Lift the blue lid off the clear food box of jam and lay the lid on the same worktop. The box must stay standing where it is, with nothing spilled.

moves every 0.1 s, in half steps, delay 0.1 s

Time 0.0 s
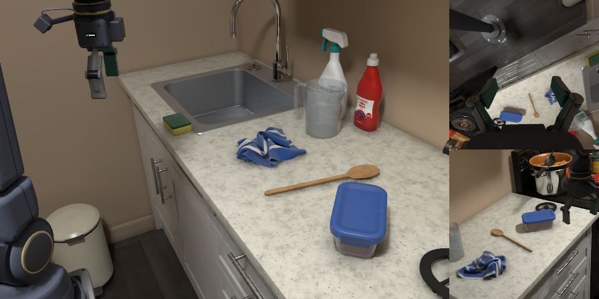C529 R440566435495600505500495600096e428507359

hold
R511504496501504502500
R529510492503512505500
R546516486506522508500
R564520482508530510500
R572524480510534511500
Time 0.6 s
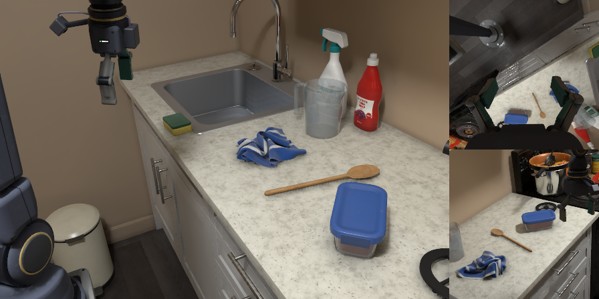C529 R446568434492599508510492599096e428507358

R573526478510534511500
R573526478512534511500
R574526480512534509500
R575526479510534509500
R575526479510534509500
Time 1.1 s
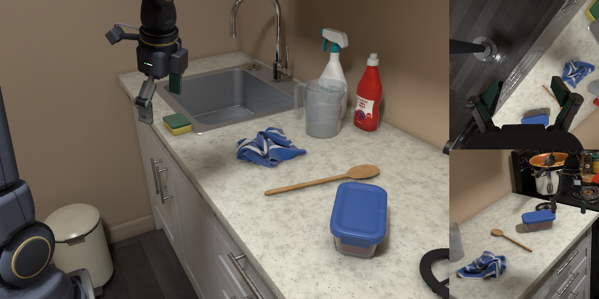C529 R468576427486596524545485588096e430507356

R574526480511534507500
R574528480511536507460
R574528480511536505460
R574528480511534505460
R574528480511534505500
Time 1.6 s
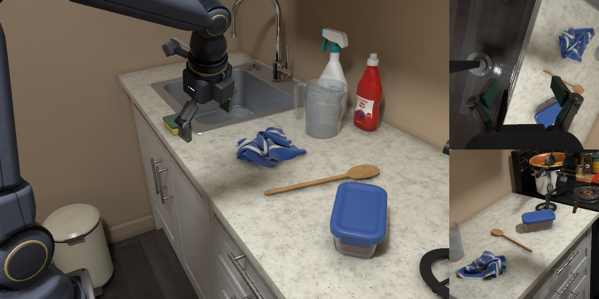C529 R489583422489592538572481566094e435508359

R574528480511534505460
R574530480511536505460
R574532482510536502460
R574532482510536502463
R574532484510536502500
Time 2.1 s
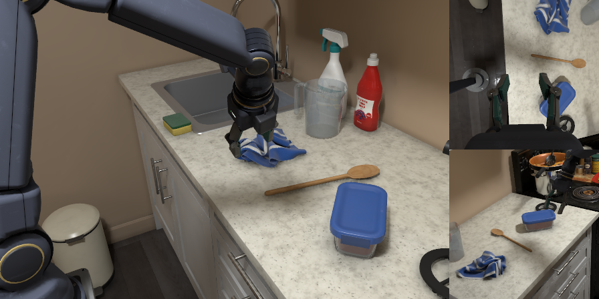C529 R509592417500587549591480537053e445510365

R574534484510536500500
R574534484510536500500
R572536484510536500500
R571540486508536500500
R570542490509538498500
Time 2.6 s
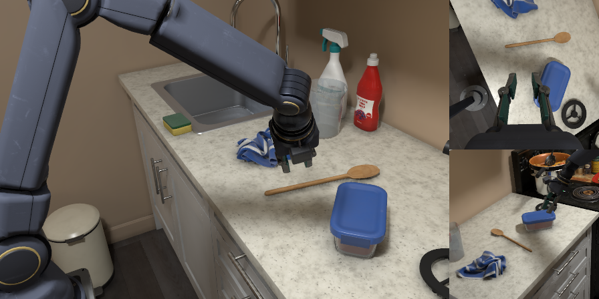C529 R529602412516582554598480502029e457515369

R567546493507538497500
R558546497504534499500
R547544501504530499500
R532538505504524499500e522522522
R519530508502516500500e514516520
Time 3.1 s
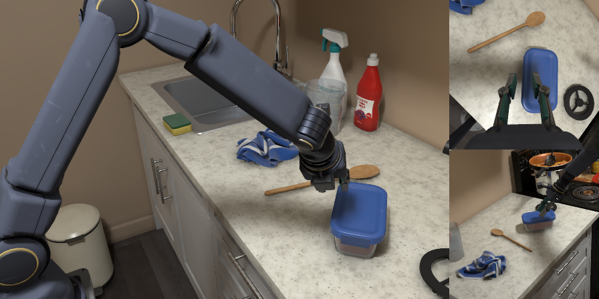C529 R545614411533579551593480470029e468522373

R508518508500510500500
hold
hold
hold
hold
R500500500
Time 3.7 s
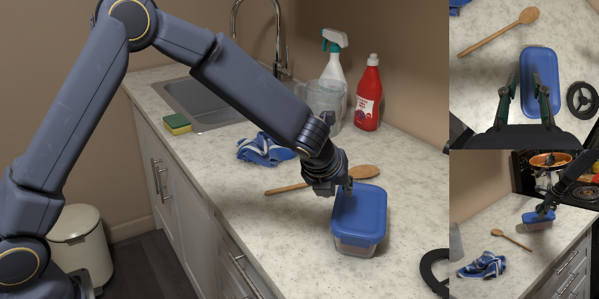C529 R547617412536579549591480465029e469525376

hold
R501502502
R503504505
R503504507
R503504505
R503506505
R503508503
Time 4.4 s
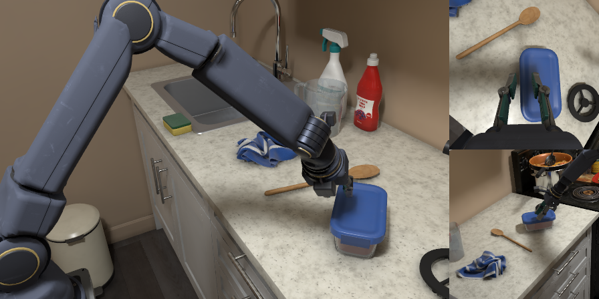C529 R548618413536579549591480465029e470526376

R502508500
R500508500
R500510500
R500510500
R500508500
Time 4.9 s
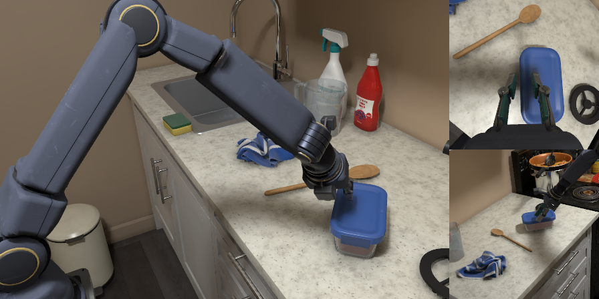C529 R548620414536579549591480465029e472527377

R500506500
R500506500
R500508500
R498508500
R500506500
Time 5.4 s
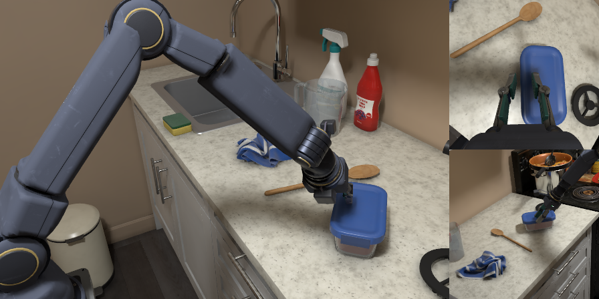C529 R548623414536579549591480465029e473528377

R500500500
hold
hold
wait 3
R500500500500500502470
hold
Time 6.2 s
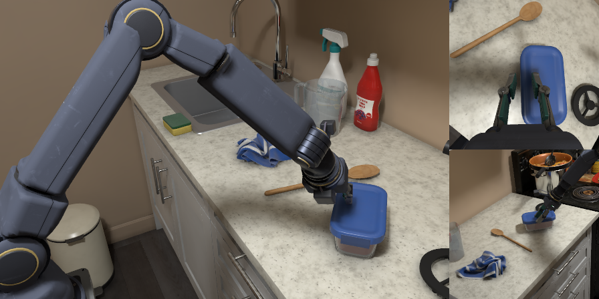C529 R548623414536579549591480465029e473528377

R500498500
hold
hold
hold
hold
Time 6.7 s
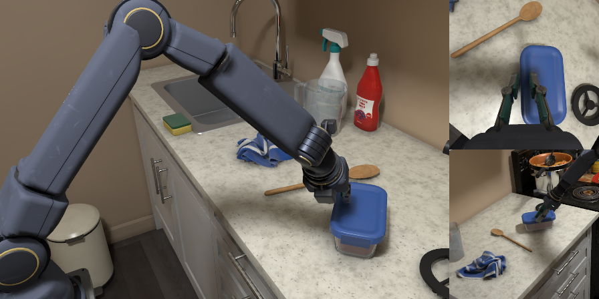C529 R548622414536580549592481465017e473528377

hold
hold
hold
hold
hold
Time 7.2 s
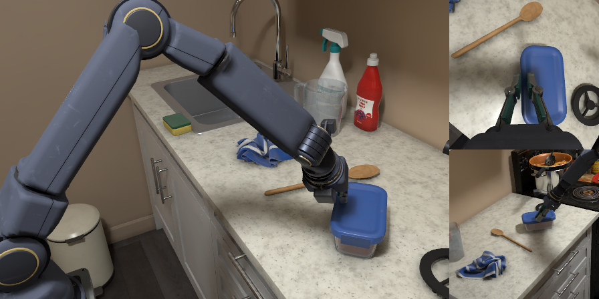C529 R548622414535580549592481465011e473528377

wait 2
R500498498
R500496498
R500488500
R502480500
R500474500
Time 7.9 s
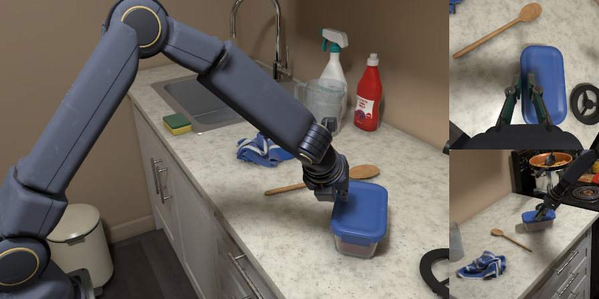C529 R548621414535580549592481465011e472527377

R500470500
R500468502
R500470502
R500480500
hold
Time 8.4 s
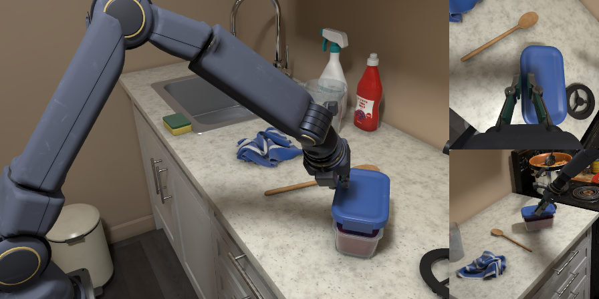C529 R548613413536580549592481465011e468524376

hold
hold
R480496506
R458494511
R436494518
R419496522500498500500
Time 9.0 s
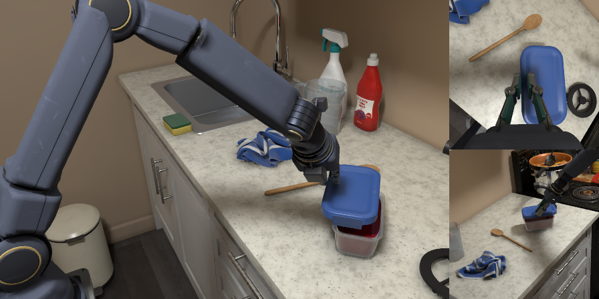C529 R544612415536579549592481465011e465522376

R411508522
R413524523
R429548520
R447566514e514512520
R468570507
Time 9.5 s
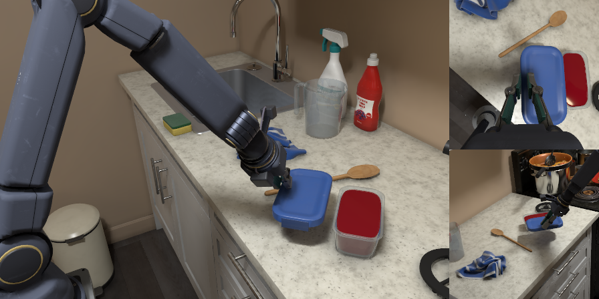C529 R520619421535579549592481465011e455516373

R485562503
R494548501
R498536500
R500524500
R500514500
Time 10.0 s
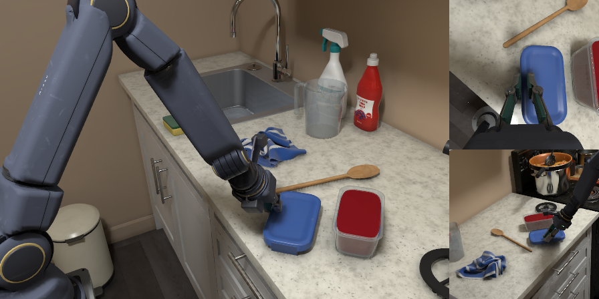C529 R517633422535580549592481465011e461522382

hold
R500502500
hold
hold
R500502500500500500512
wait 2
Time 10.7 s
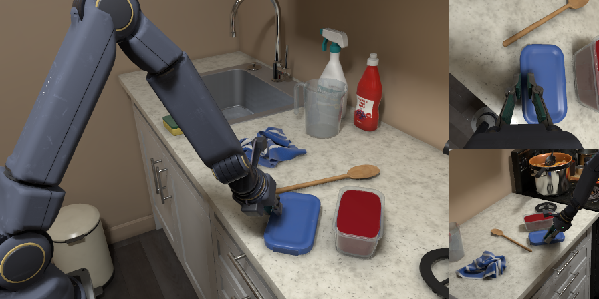C529 R517634422536579550592481465011e462524384

hold
hold
hold
R500494500
R500486500
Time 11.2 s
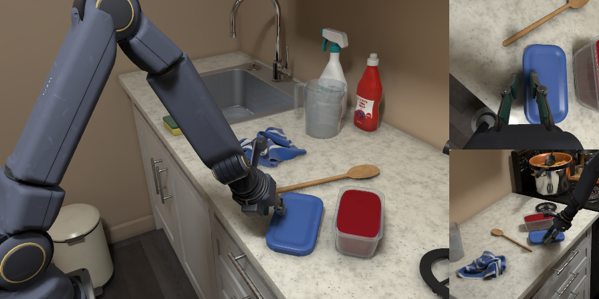C529 R517634422535579550592481465023e462524384

R499468498
R496448493502500499500
R489434485505500497540
R480428471507500496540
R472432461507500496540
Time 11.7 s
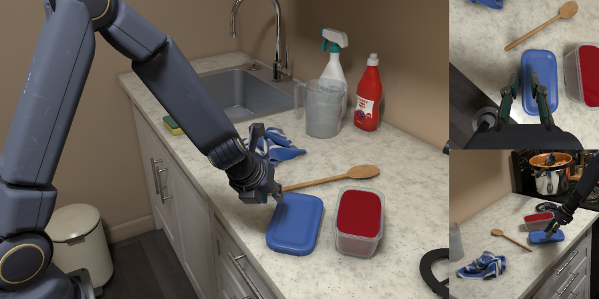C529 R516623420536578551591480465023e456517375

R467448455507500496540
R470468460507500496540
R478484470505500497540
R488494483502500499540
R494500492502500500540
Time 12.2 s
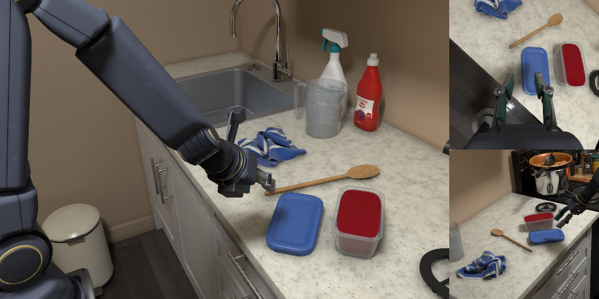C529 R508611409540573556590478463044e443510362

R499502498500500500540
R500502500500500500535
R500500502
hold
hold
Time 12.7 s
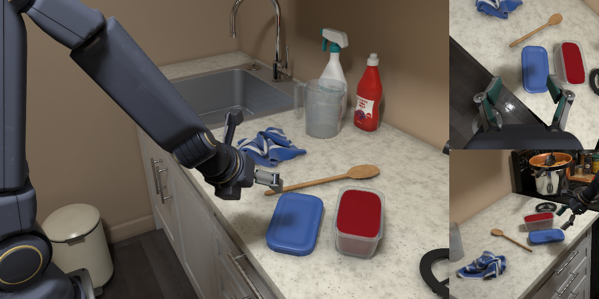C529 R508610408540572556590479463088e443509361

hold
hold
hold
hold
hold
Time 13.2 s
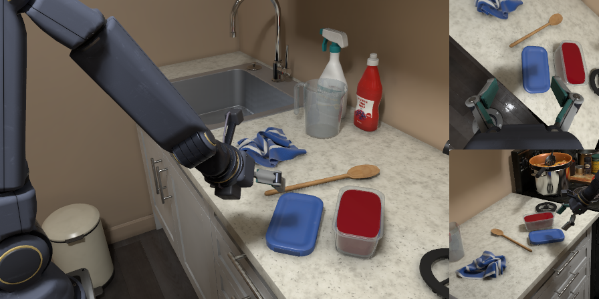C529 R508610409540572556590479463096e443509361

hold
hold
hold
hold
hold
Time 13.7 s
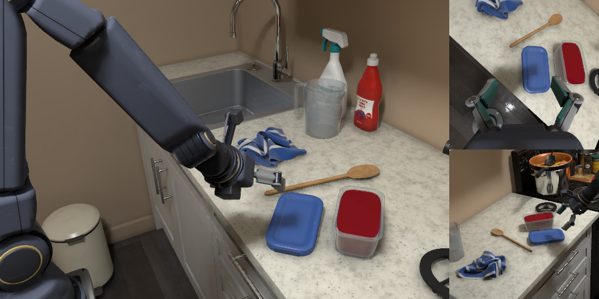C529 R508610409540572556590479463096e443509361

done
